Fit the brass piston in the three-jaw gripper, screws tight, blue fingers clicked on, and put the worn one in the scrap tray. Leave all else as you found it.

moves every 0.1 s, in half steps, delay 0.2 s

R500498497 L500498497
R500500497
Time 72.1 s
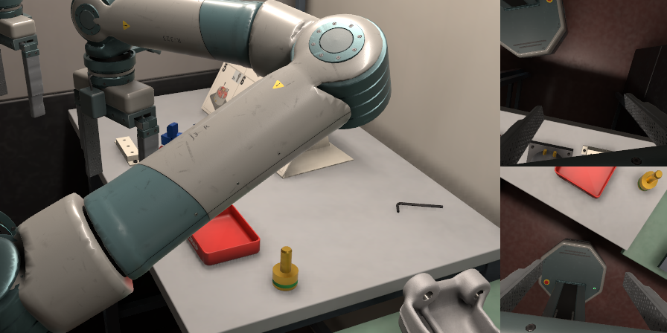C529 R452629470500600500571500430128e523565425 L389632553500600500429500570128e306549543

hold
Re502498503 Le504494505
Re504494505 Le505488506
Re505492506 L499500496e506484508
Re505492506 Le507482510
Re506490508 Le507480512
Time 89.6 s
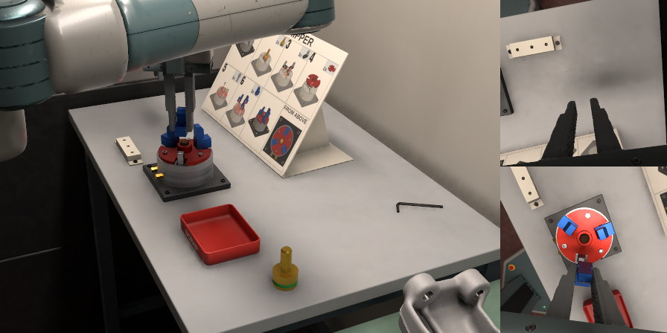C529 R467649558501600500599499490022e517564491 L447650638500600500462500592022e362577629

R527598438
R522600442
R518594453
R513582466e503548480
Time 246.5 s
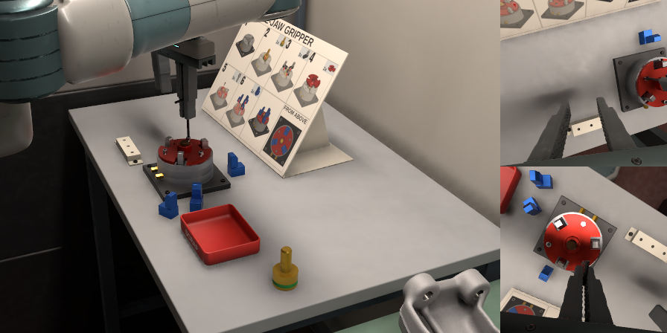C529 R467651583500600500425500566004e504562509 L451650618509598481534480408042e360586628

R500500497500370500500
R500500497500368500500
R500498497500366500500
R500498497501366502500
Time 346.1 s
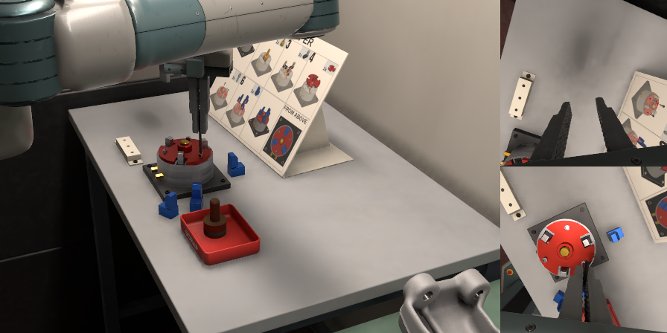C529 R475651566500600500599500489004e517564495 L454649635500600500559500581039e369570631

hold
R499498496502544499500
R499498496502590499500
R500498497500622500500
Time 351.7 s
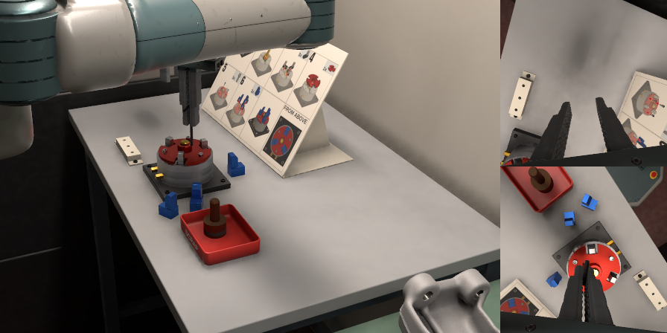C529 R470647566500600500403500526004e516568496 L454649635500600500559500581039e369570631

R483500497500370500500
R482500499500368500500
R482500499500368500500
R483498500500368500500
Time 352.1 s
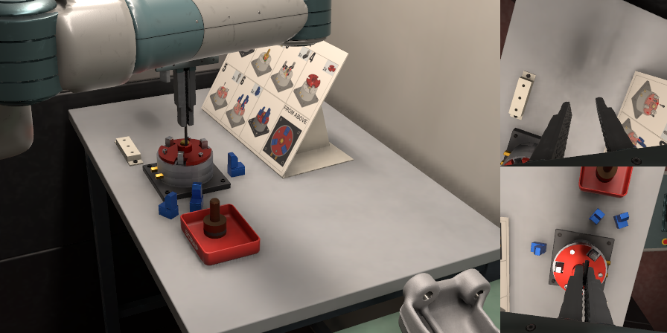C529 R467647566500600500415500448004e515567497 L454649635500600500559500581039e369570631

R483498500500370500500
R484500499500370500500
R483500497501370502500
R483500497501368502500
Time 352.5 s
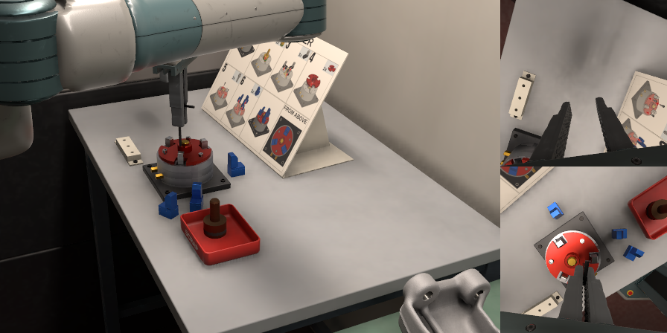C529 R464647567500600500479500402004e513566499 L454649635500600500559500581039e369570631

R483500497500368500500
R483500500500368500500e488490514
R483500500500370500500
R483500500500370500500
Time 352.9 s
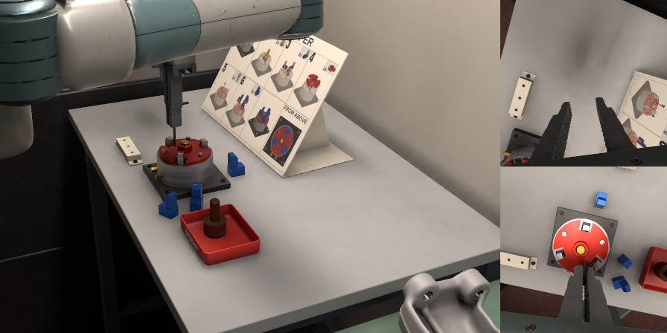C529 R461648567500600500565500424004e512565501 L454649635500600500559500581039e369570631

R484500499500370500500
R484502499500376500500
R486502498502386499500
R488504497502412499500
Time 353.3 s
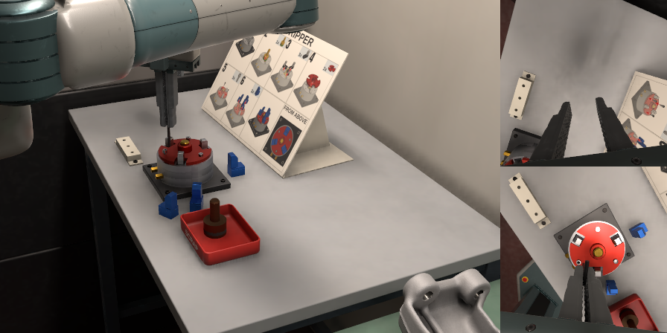C529 R458648568500600500600500494004e510564503 L454649635500600500559500581039e369569631

R490506497500440500500
R496510498500468500500
R499512498501496502500
R500508497501544502500
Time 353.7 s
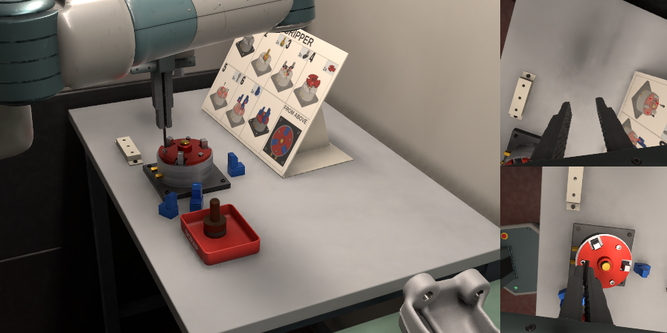C529 R456649568500600500590500543004e509565504 L454649635500600500559500581039e370569631

R500502497500592500500
R500500497500622500500
R500500497500634500500
R500500497500636500500
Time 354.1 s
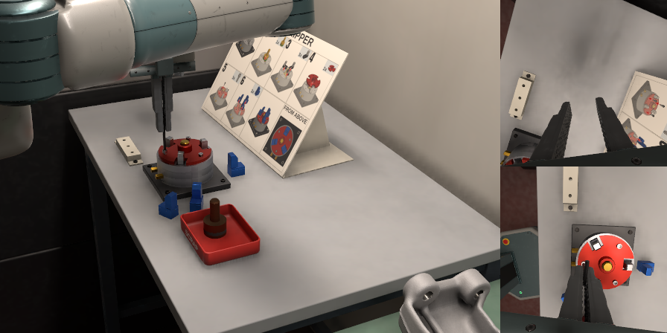C529 R456651568500600500597500523004e509566504 L454649635500600500559500581039e370569631

R500500497500636500500
R500500497500636500500
R500500497500636500500
R500500497500636500500
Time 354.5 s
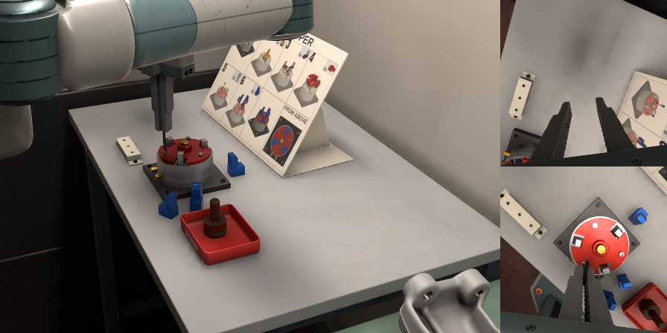C529 R456651568500600500576500435004e509568503 L454649635500600500559500581039e370569631

R499500496500636500500
R499500496500638500500
R499500496499638498500
R499500496499636498500
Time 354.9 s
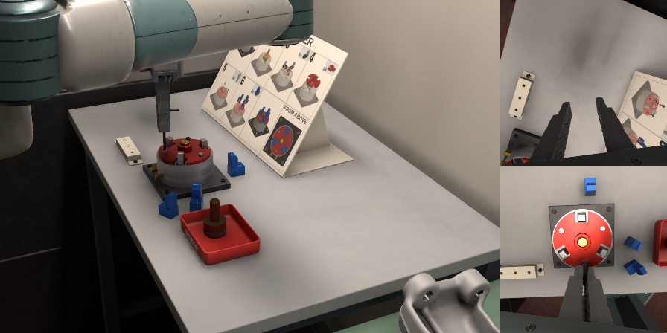C529 R456651568500600500513500401004e510570503 L454649635500600500559500581039e370570631

R499500496499636498500
R499500496500636500500
R499500496500636500500e500512497
R499500496500636500500
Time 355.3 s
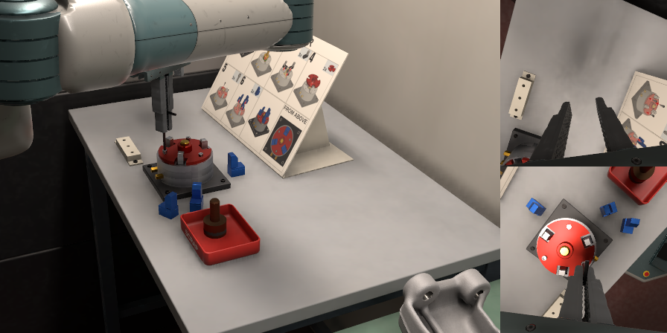C529 R456651568500600499427500432004e510572502 L454649635500600500559500581039e370569631

R498500497500636500500
R498500497499638498500
R498500497499638498500
R498500497500636500500
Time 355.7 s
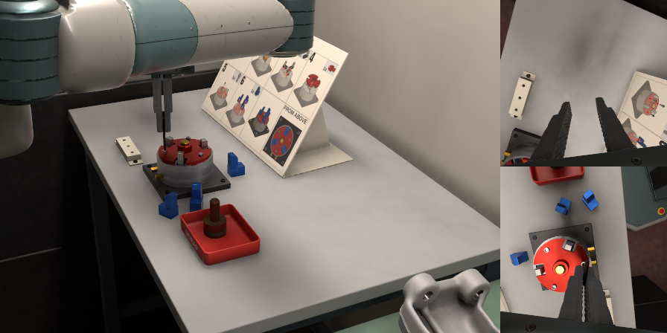C529 R456651568499600500400499510004e510574502 L454649635500600500559500581039e370569631

R498500497500636500500
R499500496500636500500
R499500498500636500500
R499500498500636500500
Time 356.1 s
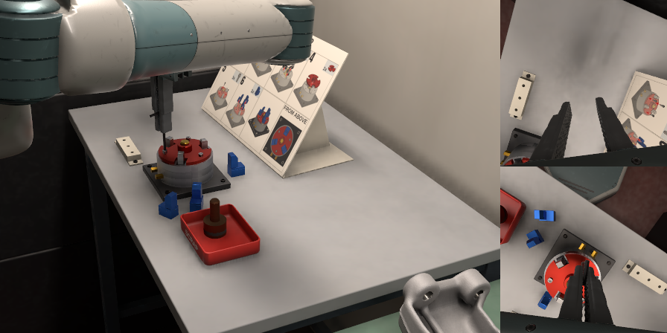C529 R456651568500600500433500574004e510577502 L454649635500600500559500581039e370569631

R499500498500636500500
R499500498500636500500
R500498497500604500500
R500498497500558500500
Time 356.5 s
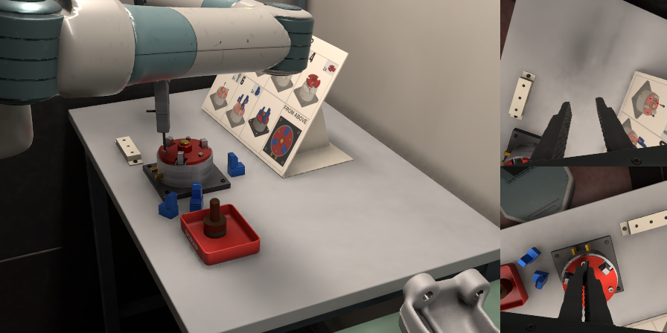C529 R456651568500600500521500598004e509582501 L454649635500600500559500581039e370569631

hold
hold
hold
R499492496502490499500
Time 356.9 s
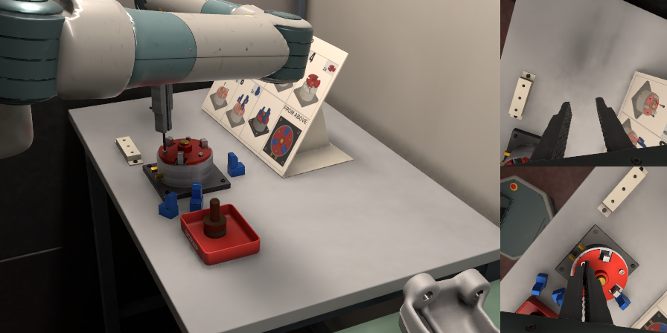C529 R456651568500600500554500584004e509583501 L454649635500600500559500581039e370569631

R499488496502472499500
R499486496500434500500
R498492497500396500500
R499496498500374500500
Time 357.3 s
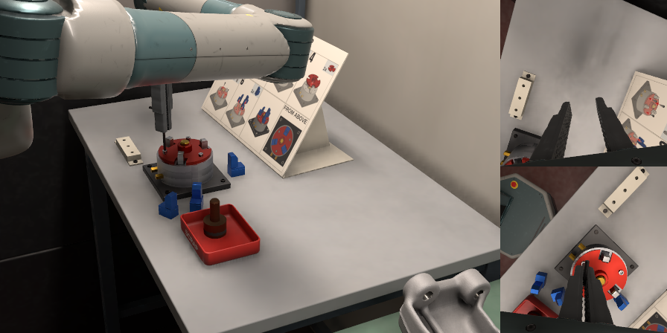C529 R456650568500600500545499589004e509582501 L454649635500600500559500581039e370569631

R499496498501366502500
R500498497500366500500
R500498497501366502500
R500498497501366502500
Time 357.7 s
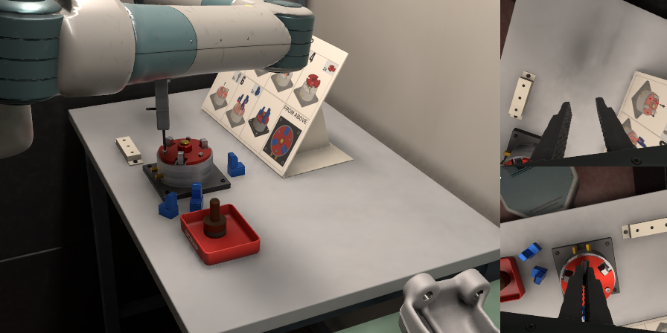C529 R456650568500600500471500596004e509578501 L454649635500600500559500581039e370569631

R499498496500366500500
R499498496500366500500
R500496497500366500500
R500496497501366502500
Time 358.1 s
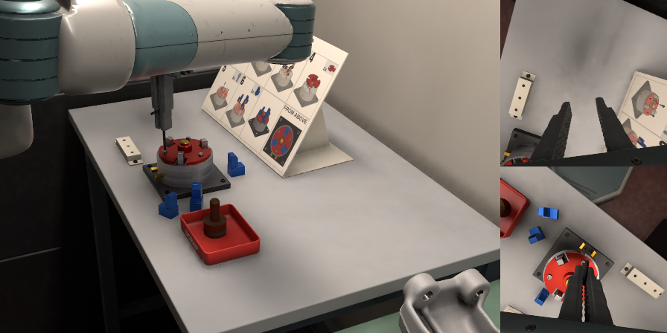C529 R456650567500600500410500544004e510575502 L454649635500600500559500581039e370569631

R500498497501366502500
R500498497501366502500
R500498497500366500500
R499498498500366500500
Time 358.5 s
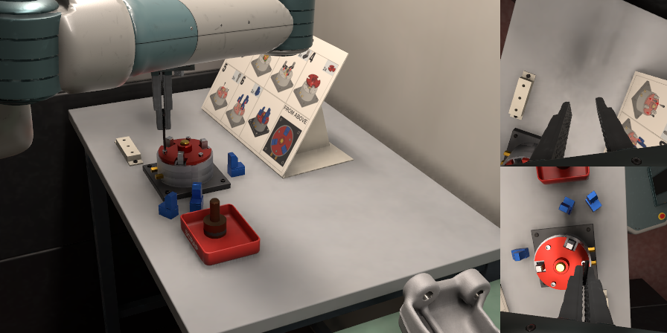C529 R456650568500600500407500463004e510572502 L454649635500600500559500581039e370569631

R499498498500366500500
R498498497500366500500
R499498496500366500500
R499498496501364502500
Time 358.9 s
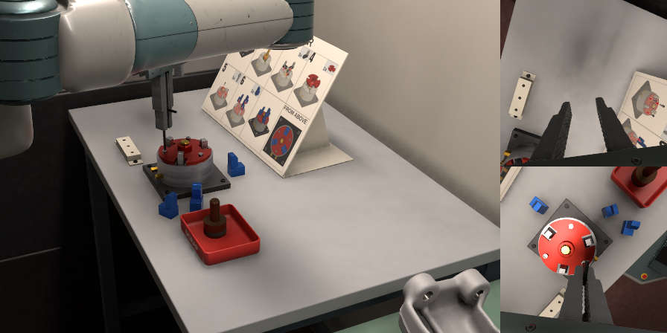C529 R456650568500600499455500411004e510570503 L454649635500600500559500581039e370569631

R500498497501364502500
R499498498500366500500
R499498498500366500500
R499498498500366500500
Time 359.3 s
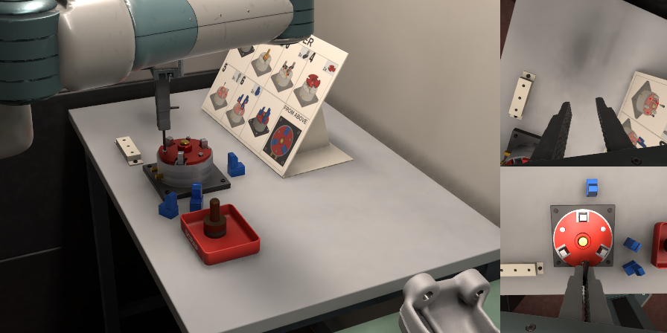C529 R456650568500600500546500411004e510568503 L454649635500600500559500581039e370569631

R500498497500366500500
R499498496502370499500
R499502496502408499500
R498508497500456500500
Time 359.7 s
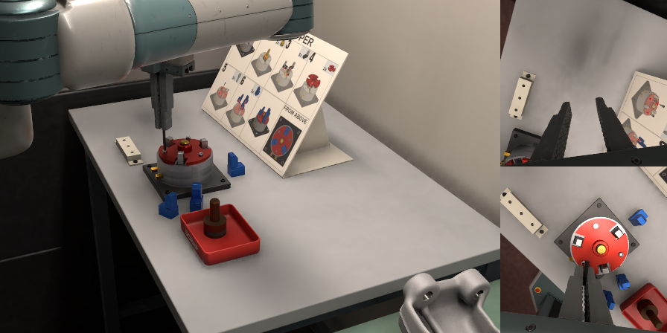C529 R456650568500600500596500473004e509567503 L454649635500600500559500581039e370569631

R499508498500526500500
R499504498500584500500
R500500497500622500500
R500500497500634500500
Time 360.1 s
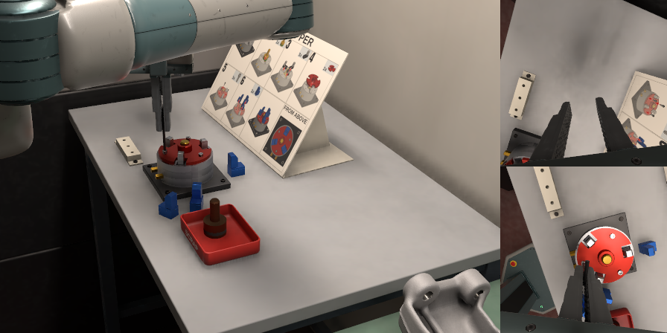C529 R456651568501600500600499490004e509568504 L454649635500600500559500581039e370569631

R500500497501636502500
R500500497502636499500
R500500497502638499500e502508496
R500500497500638500500
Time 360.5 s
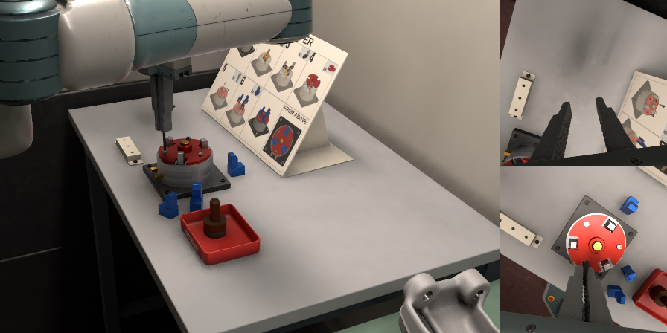C529 R456651568500600500561500421004e509570503 L454649635500600500559500581039e370569631

R499500496500638500500
R499500496500638500500
R499500496502638499500
R499500496500636500500
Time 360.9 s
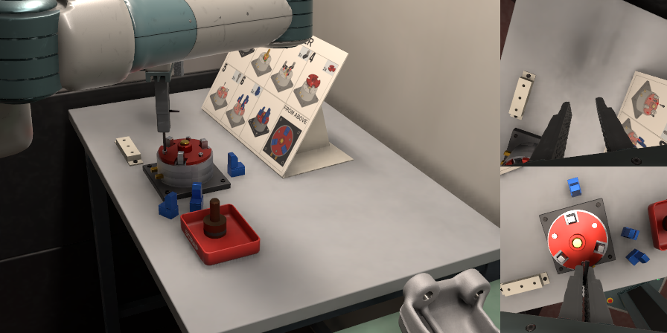C529 R456651568500600499481499402004e509571503 L454649635500600500559500581039e370569631

R499500496500636500500
R499500496500638500500
R499500496500638500500
R499500496500638500500
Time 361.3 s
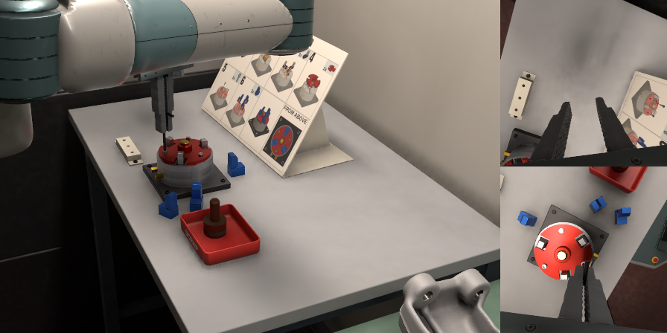C529 R456651568500600500414500450004e510574502 L454649635500600500559500581039e370569631

R498500497500636500500
R498500497500636500500
R498500497500638500500
R498500497500638500500e497518500
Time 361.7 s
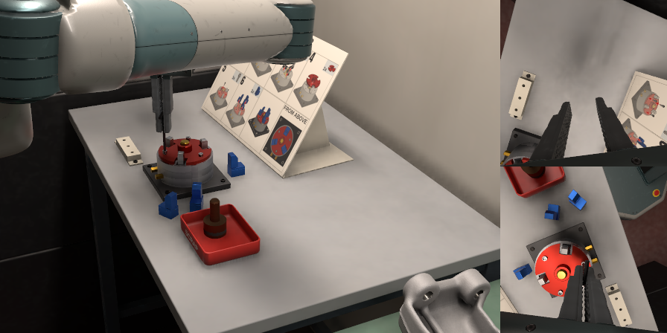C529 R456651568500600500402500521004e510576502 L454649635500600500559500581039e370569631

R499500498500638500500
R499500498500636500500
R499498498500636500500
R499498498500638500500
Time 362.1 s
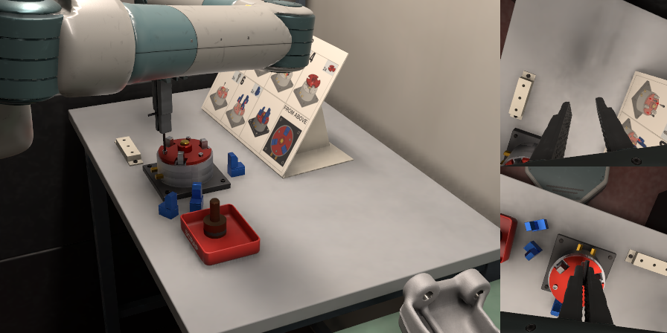C529 R456651568500600500452500588004e509580501 L454649635500600500559500581039e370570631

R499498498500636500500
R499498498500604500500
R499498496500558500500
hold
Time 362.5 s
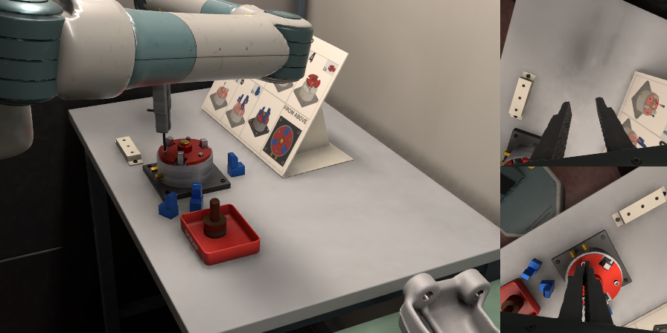C529 R456651568500600500542500591004e508585501 L454649635500600500559500581039e369570631

hold
hold
R499492498500490500500
R499488496500472500500
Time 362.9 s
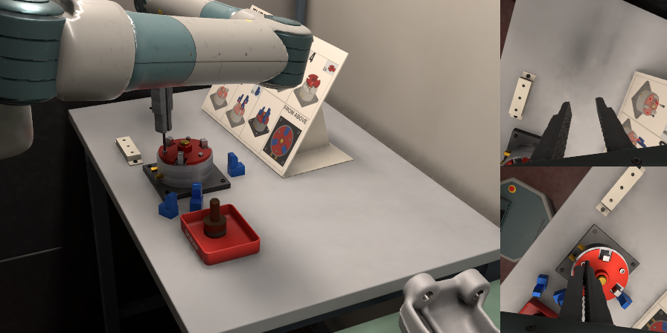C529 R456651568500600500556500583004e508585501 L454649635500600500559500581039e369570631

R499486496500434500500
R499490496500396500500
R499496498501374502500
R500498497501366502500
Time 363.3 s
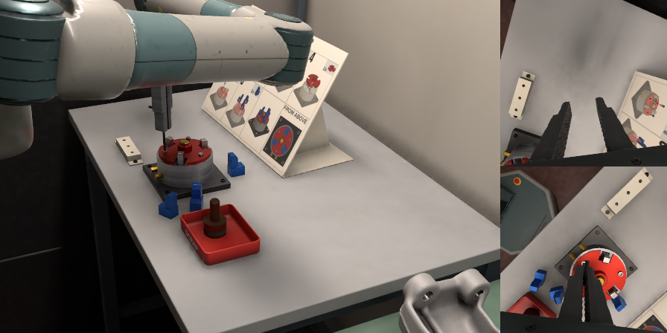C529 R456650568500600500534500594004e509583501 L454649635500600500559500581039e369570631

R500498497501366502500
R499498496500366500500
R499498496502366499500
R500498497503366500500
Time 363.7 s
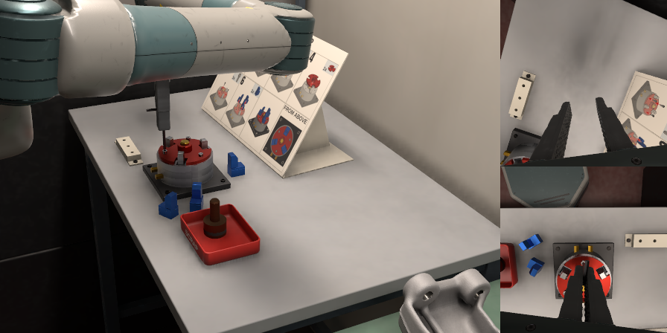C529 R456650568500600500464500593004e509580501 L454649635500600500559500581039e369570631

R500496497501366502500
R500498497500366500500
R500498497500366500500
R500498497500366500500
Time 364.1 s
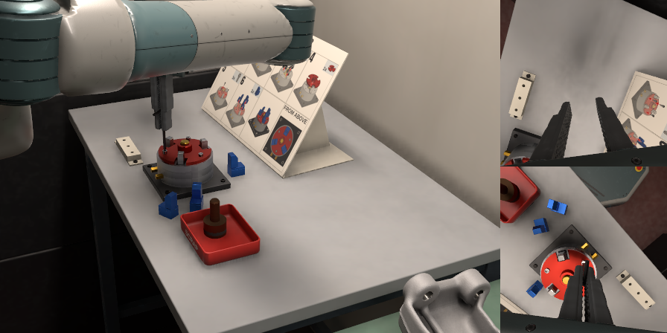C529 R456650567500600500407500536004e510576502 L454649635500600500559500581039e369570631

R500498497500366500500
R498498497501366502500
R499498498501366502500
R500496497500366500500
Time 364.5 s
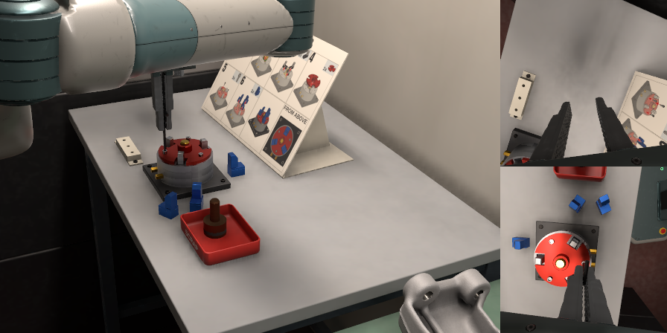C529 R456650568500600500415500447004e510572502 L454649635500600500559500581039e369570631

R500498497500366500500
R499498498500364500500
R498498497500364500500
R499498498500366500500
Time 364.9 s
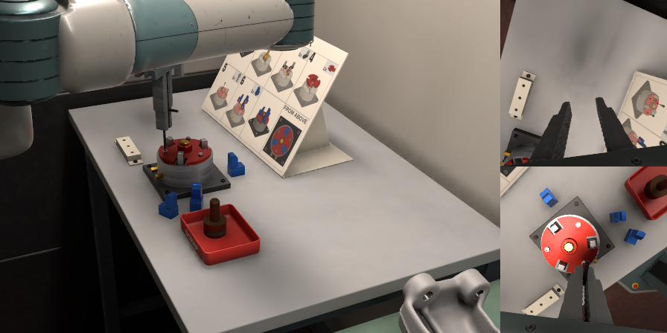C529 R457650568500600500472500404004e510571503 L454649635500600500559500581039e369570631

R500498497500366500500
R500498497500366500500
R499498496500366500500
R498498497500366500500
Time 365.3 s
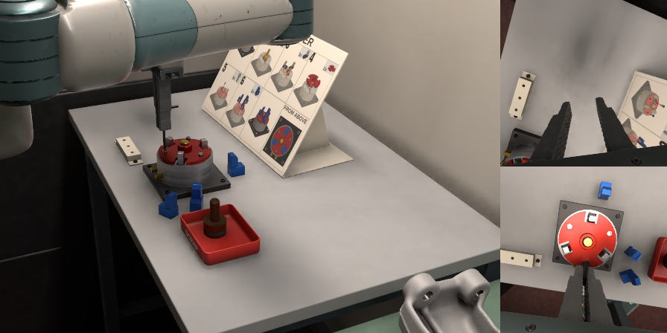C529 R456650568500600500561500421004e510568503 L454649635500600500559500581039e369570631

R498498497500370500500
R499502498500408500500
R500508497500456500500
R500508497500526500500
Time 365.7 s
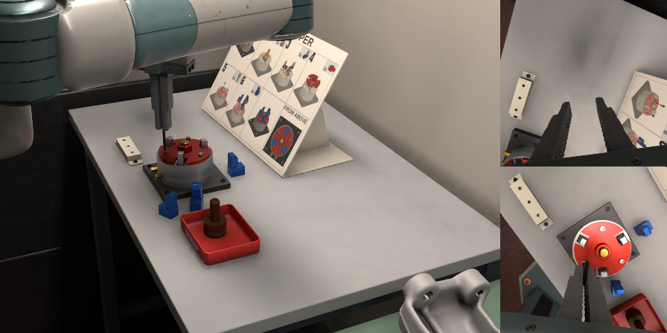C529 R456650568500600500599500489004e509567504 L454649635500600500559500581039e369570631

R500504497502584499500
R500500497502620499500
R500500497502634499500
R500500497500636500500
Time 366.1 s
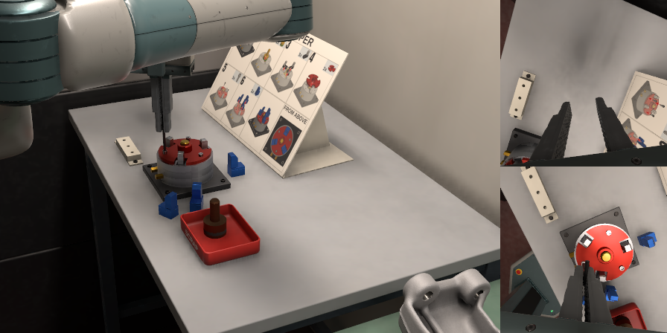C529 R456651568501600500595499470004e509568504 L454649635500600500559500581039e369570631

R500500497500638500500
R500500497500636500500
R499500496502636499500
R499500496502636499500
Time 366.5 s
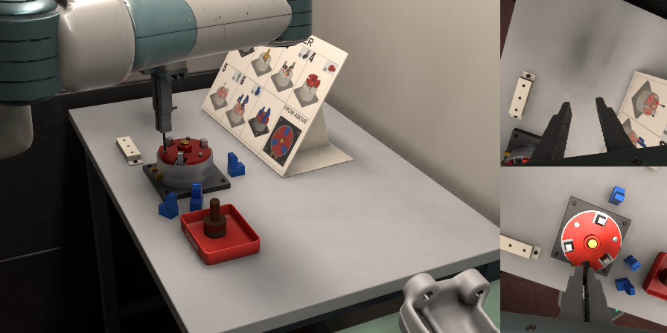C529 R456651568500600499550499414004e509570503 L454649635500600500559500581039e370570631

R499500496502638499500
R499500496500638500500
R499500496500638500500
R499500496500636500500
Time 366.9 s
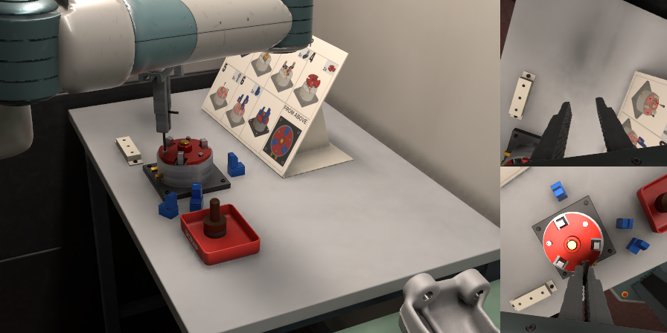C529 R456651568500600500459500409004e509573503 L454649635500600500559500581039e370570631

R499500496500636500500
R499500496500636500500
R499500496500638500500
R499500496500638500500e497514500
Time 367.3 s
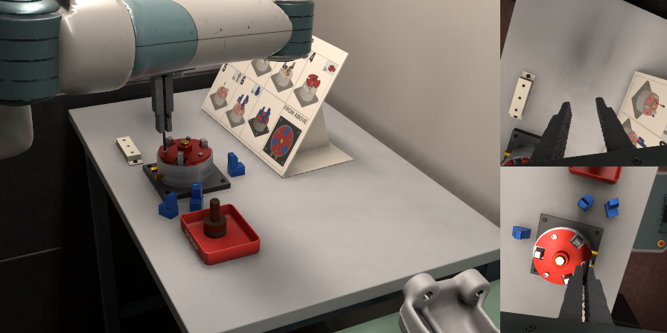C529 R456651568500600500405500470004e510576502 L454649635500600500559500581039e370570631

R498500497500638500500
R498500497500636500500
R498500497500636500500
R498500497500636500500
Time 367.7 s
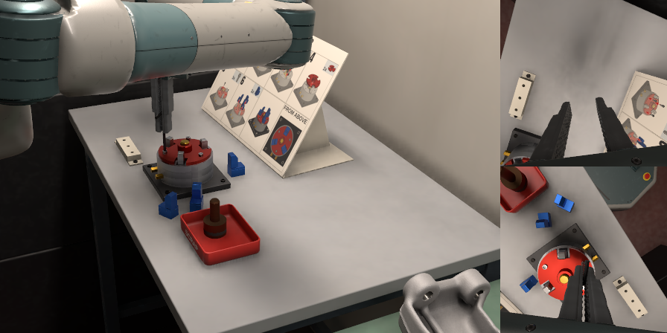C529 R456651568500600500415500552004e509579501 L454649635500600500559500581039e370569631

R499500498500636500500
R499500498500636500500
R499500498500638500500
R499500498500636500500
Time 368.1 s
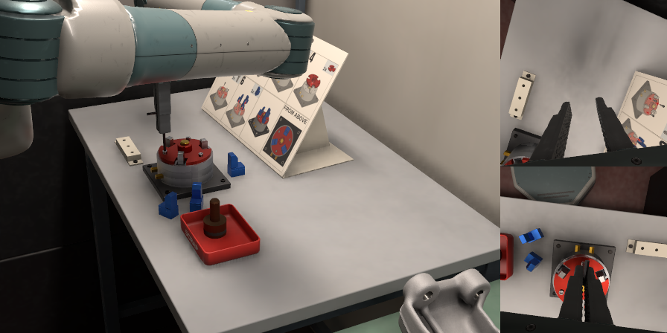C529 R456651568500600500482500598004e509583501 L454649635500600500559500581039e370569631

R499500498500604500500
R500500497500558500500
hold
hold
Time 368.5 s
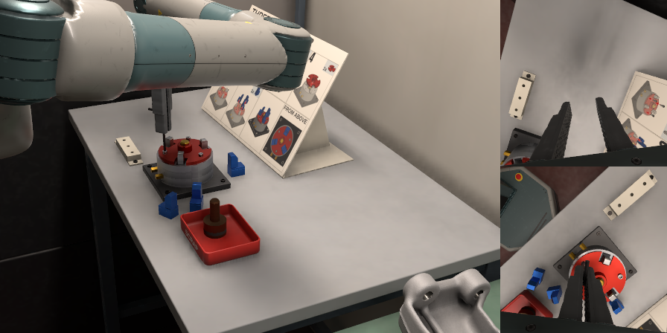C529 R456652568500600500553500585004e508587500 L454649635500600500559500581039e370569631

hold
R499492496500488500500
R499488496500472500500
R499486496500434500500
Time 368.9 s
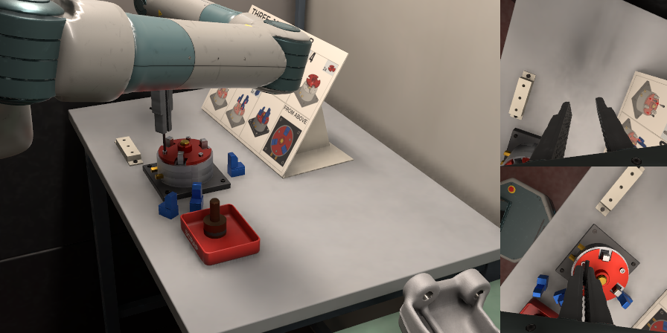C529 R456652568500600500557500582004e508587500 L454649635500600500559500581039e370569631

R498490497500396500500
R498496497501370502500
R499498498501362502500
R500498497501362502500
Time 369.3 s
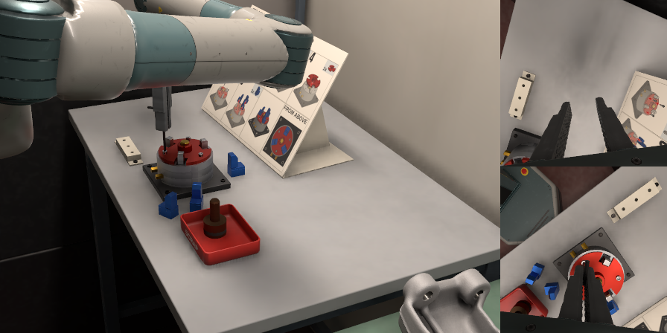C529 R456650567500600500515500599004e509583501 L454649635500600500559500581039e370569631

R500498497500364500500
R500496497501366502500
R499498496501366502500
R500498497501366502500
